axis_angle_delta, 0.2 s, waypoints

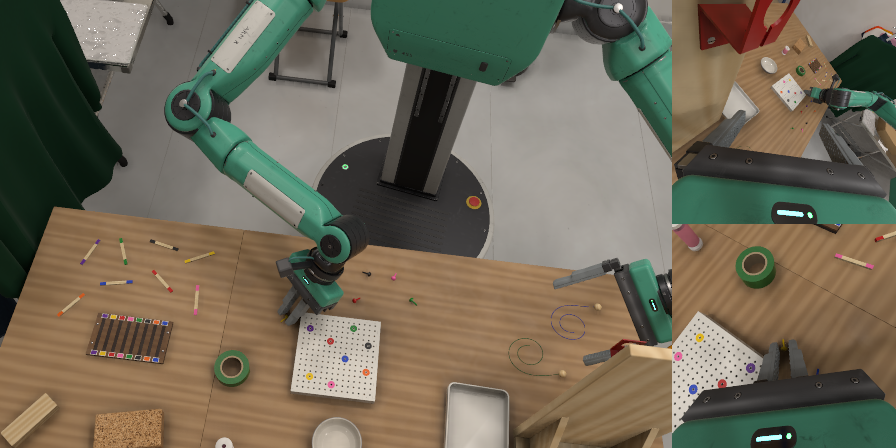R 647 -152 16, 44 -32 -84, -60 -80 0, 15. L 629 290 281, 30 -75 -59, -67 -61 43, 110. Camera 1080 -4 1156, -49 -9 -87, -28 96 6

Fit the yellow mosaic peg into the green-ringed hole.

right position: 0.0 0.0 0.0; rotation: -1.00 0.04 -0.07 0.1; gripper: 0.5
left position: 0.0 -0.1 0.0; rotation: 0.73 -0.69 -0.02 0.1
